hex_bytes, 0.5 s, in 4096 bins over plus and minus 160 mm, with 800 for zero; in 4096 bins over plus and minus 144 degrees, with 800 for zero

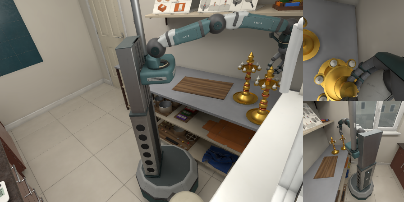R 620 515 978, -60 80 -1, 80 60 1, 28, tips 14 25 124, 22 69 125, 4 68 125. Base. Camera 865, -8 53 84, 99 15 0

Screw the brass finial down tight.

7D78008028009769F1DBF80E80B7FF8008008008008008007FF800801
